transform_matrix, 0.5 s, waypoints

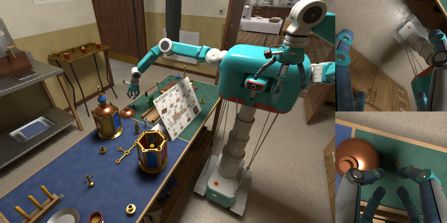R 215 -829 912, 7 -24 -97, -85 50 -19, 29, tips 0 -21 123, 22 0 123, 0 21 123, -22 0 123. L 414 67 1359, 0 0 -100, 0 -100 0, 126, tips 0 73 123, 73 0 123, 0 -73 123, -73 0 123. Base. Camera 1093 7 1645, -69 -40 -60, -50 87 -1
right matrix: -0.530 -0.845 0.073 0.215 -0.832 0.501 -0.238 -0.829 0.164 -0.187 -0.969 0.912; gripper: 0.029; thumb: 0.000 -0.021 0.123; index: 0.022 0.000 0.123; middle: 0.000 0.021 0.123; ring: -0.022 0.000 0.123
left matrix: 1.000 0.001 -0.002 0.414 0.001 -1.000 -0.002 0.067 -0.002 0.002 -1.000 1.359; gripper: 0.126; thumb: 0.000 0.073 0.123; index: 0.073 0.000 0.123; middle: 0.000 -0.073 0.123; ring: -0.073 0.000 0.123
base: 0.000 0.000 0.000

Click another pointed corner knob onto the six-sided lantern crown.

right matrix: -0.533 -0.843 0.072 0.205 -0.828 0.502 -0.249 -0.841 0.174 -0.193 -0.966 0.838; middle: 0.000 0.022 0.123
left matrix: 1.000 0.001 -0.003 0.414 0.001 -1.000 -0.001 0.067 -0.003 0.001 -1.000 1.359
